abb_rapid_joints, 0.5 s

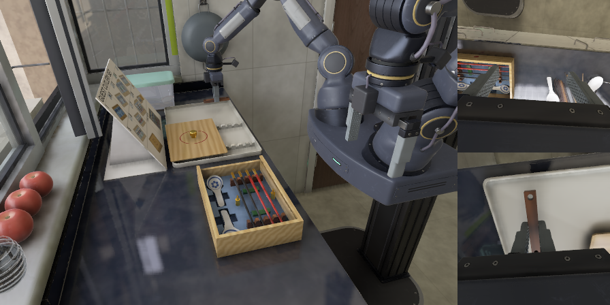R joints 36 33 -4 86 -17 49 -29, 419 -514 60, 1 0 -100, 1 100 0, 15. L joints -17 -10 -25 109 -25 79 -3, 310 346 277, 0 0 -100, 0 100 0, 110. Torso joints 524. Base. Camera 639 733 557, -18 -84 -52, -97 23 -4
T_ROB_R: MoveAbsJ [35.6,32.7,-4.3,86.3,-17.0,49.3,-28.8], vmax, fine, tool0;
T_ROB_R: g_MoveTo 14.7;
T_ROB_L: MoveAbsJ [-17.4,-10.0,-25.1,109.0,-24.7,78.6,-2.7], vmax, fine, tool0;
T_ROB_L: g_MoveTo 110.0;
Set_torso [524.5];
Set_base [0.0,0.0,0.0];

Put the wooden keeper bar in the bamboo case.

T_ROB_R: MoveAbsJ [21.5,24.2,-4.8,98.8,-20.9,49.9,-12.9], vmax, fine, tool0;
T_ROB_R: g_MoveTo 0.0;
T_ROB_L: MoveAbsJ [-17.4,-10.0,-25.1,108.9,-24.7,78.5,-2.7], vmax, fine, tool0;
